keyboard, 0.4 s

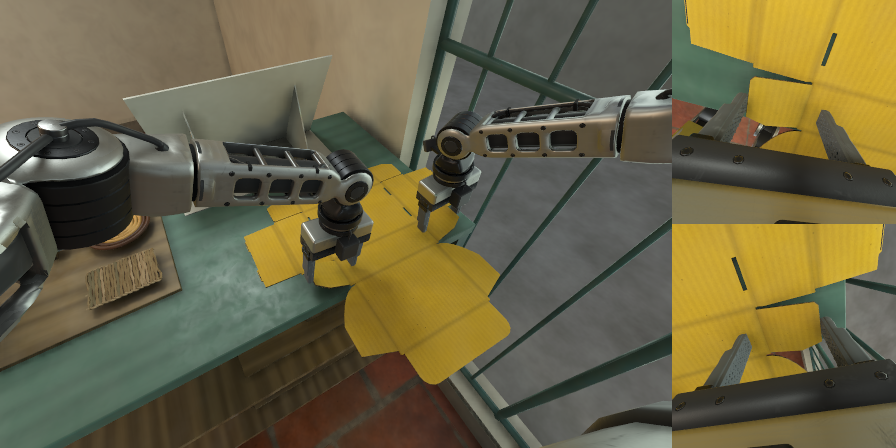R 226 472 438, 11 99 6, 87 -12 48, 82. L -9 472 308, -11 99 -5, 87 12 49, 82. Base. Head -12 49. Camera 1328, 0 75 66, 100 0 0

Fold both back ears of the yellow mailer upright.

R> d10 r12 w6 k2 j3 x2 L> a10 r12 s5 i2 l3 x2
